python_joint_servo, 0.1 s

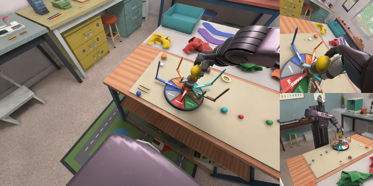R joints 120 23 -117 109 77 -49 67, 500 30 195, 0 0 -100, 88 47 0, 50, tips 13 8 105, 20 71 105, 6 70 105, -8 34 55, -18 33 50. Torso joints 563. Base. Camera 107 38 514, 43 32 -85, 59 -80 0
arm.servo_j([2.097, 0.395, -2.035, 1.903, 1.335, -0.854, 1.175])
arm.gripper.move(0.050)
arm.move_thumb(0.013, 0.008, 0.105)
arm.move_index(0.020, 0.071, 0.105)
arm.move_middle(0.006, 0.070, 0.105)
arm.move_ring(-0.008, 0.034, 0.055)
arm.move_little(-0.018, 0.033, 0.050)
torso.move(0.563)
base.move(0.000, 0.000, 0.000)

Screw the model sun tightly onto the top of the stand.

arm.servo_j([2.121, 0.320, -2.042, 1.908, 1.300, -1.010, 1.494])
arm.gripper.move(0.045)
arm.move_thumb(0.013, 0.012, 0.105)
arm.move_index(0.020, 0.069, 0.105)
